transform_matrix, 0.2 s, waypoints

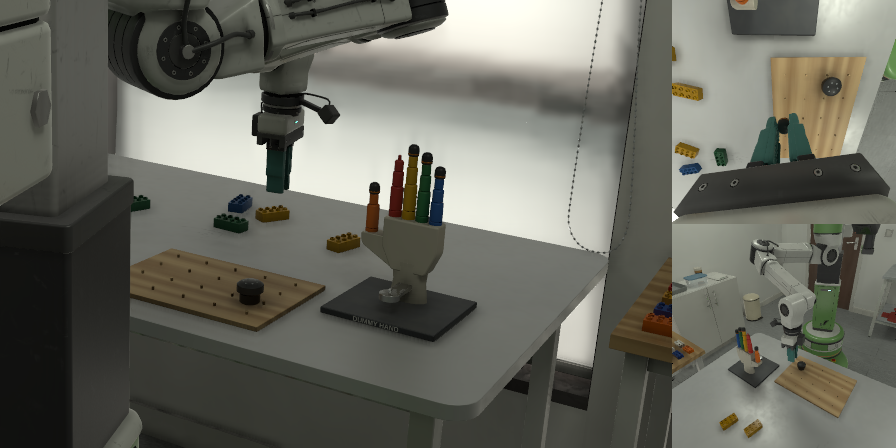R 854 -42 180, 1 1 -100, -99 15 -1, 17. Base. Camera -857 -366 651, 95 12 -29, 15 -99 6
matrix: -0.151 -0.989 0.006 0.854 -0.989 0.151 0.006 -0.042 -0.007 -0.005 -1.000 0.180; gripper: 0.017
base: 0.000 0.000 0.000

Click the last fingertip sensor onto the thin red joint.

matrix: -0.161 -0.987 0.007 0.851 -0.987 0.161 0.005 -0.089 -0.006 -0.006 -1.000 0.210; gripper: 0.000
